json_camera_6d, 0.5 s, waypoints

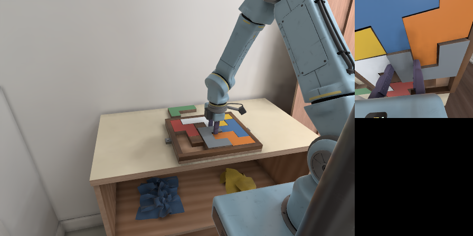R 144 47 816, 1 87 49, 23 47 -85, 43. Base. Camera 486, 0 -87 -49
{"arm": {"position": [0.144, 0.047, 0.816], "rotation": [0.974, -0.115, 0.196, 0.227, 0.472, -0.852], "gripper": 0.043}, "base": [0.000, 0.000, 0.000]}

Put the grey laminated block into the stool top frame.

{"arm": {"position": [0.145, 0.047, 0.816], "rotation": [0.974, -0.114, 0.196, 0.226, 0.471, -0.852], "gripper": 0.060}, "base": [0.000, 0.000, 0.000]}
